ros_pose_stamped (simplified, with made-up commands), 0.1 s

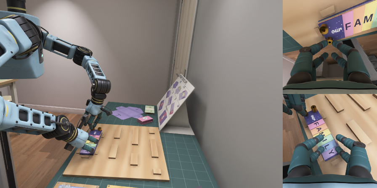R 277 -217 45, 57 45 -69, 58 -81 -5, 29, tips 19 -22 131, 19 23 131, -19 23 131, -19 -23 131. L 310 -71 63, -20 22 -95, -73 -68 0, 9, tips 18 12 132, 19 -12 131, -19 -12 131, -19 12 131. Base. Camera 152 -887 481, 45 84 -29, 89 -45 7
right_pose: {position: {x: 0.2774, y: -0.2170, z: 0.0452}, orientation: {x: -0.878, y: -0.272, z: -0.367, w: 0.142}}
right_gripper: {position: 0.0287}
right_thumb: {thumb_x: 0.0186, thumb_y: -0.0224, thumb_z: 0.1307}
right_index: {index_x: 0.0186, index_y: 0.0225, index_z: 0.1312}
right_middle: {middle_x: -0.0186, middle_y: 0.0228, middle_z: 0.1310}
right_ring: {ring_x: -0.0186, ring_y: -0.0231, ring_z: 0.1313}
left_pose: {position: {x: 0.3096, y: -0.0713, z: 0.0629}, orientation: {x: -0.907, y: 0.393, z: 0.138, w: 0.059}}
left_gripper: {position: 0.0086}
left_thumb: {thumb_x: 0.0185, thumb_y: 0.0124, thumb_z: 0.1317}
left_index: {index_x: 0.0186, index_y: -0.0124, index_z: 0.1313}
left_middle: {middle_x: -0.0186, middle_y: -0.0116, middle_z: 0.1310}
left_ring: {ring_x: -0.0186, ring_y: 0.0115, ring_z: 0.1311}
base: {forward: 0.0000, left: 0.0000, turn_left: 0.000}

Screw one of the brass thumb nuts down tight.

right_pose: {position: {x: 0.2773, y: -0.2176, z: 0.0397}, orientation: {x: -0.879, y: -0.271, z: -0.365, w: 0.143}}
right_gripper: {position: 0.0288}
right_index: {index_x: 0.0186, index_y: 0.0226, index_z: 0.1311}
right_middle: {middle_x: -0.0186, middle_y: 0.0209, middle_z: 0.1310}
right_ring: {ring_x: -0.0186, ring_y: -0.0226, ring_z: 0.1316}
left_pose: {position: {x: 0.3186, y: -0.0673, z: 0.0601}, orientation: {x: -0.723, y: 0.673, z: 0.116, w: 0.106}}
left_gripper: {position: 0.0098}
left_thumb: {thumb_x: 0.0186, thumb_y: 0.0153, thumb_z: 0.1329}
left_index: {index_x: 0.0186, index_y: -0.0112, index_z: 0.1312}
left_middle: {middle_x: -0.0186, middle_y: -0.0112, middle_z: 0.1312}
left_ring: {ring_x: -0.0186, ring_y: 0.0118, ring_z: 0.1312}
base: {forward: 0.0000, left: 0.0001, turn_left: 0.000}
